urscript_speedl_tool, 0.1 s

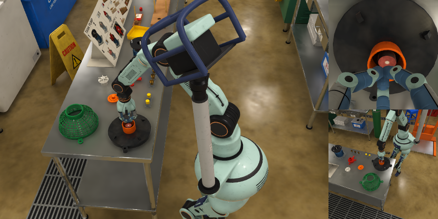R -244 1252 1137, 0 100 0, -92 0 38, 0, tips 0 -7 147, 6 3 147, -6 3 148. Base. Camera 2169, -4 72 69, 100 5 0

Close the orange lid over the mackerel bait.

speedl(in_tool([0.008, -0.002, -0.016, 0.00, 0.00, 0.00]), a=5)
rq_move(247)
set_thumb([0.000, 0.000, 0.000])
set_index([0.000, 0.000, 0.000])
set_middle([0.000, 0.000, 0.000])
set_base([0.000, 0.000, 0.00])
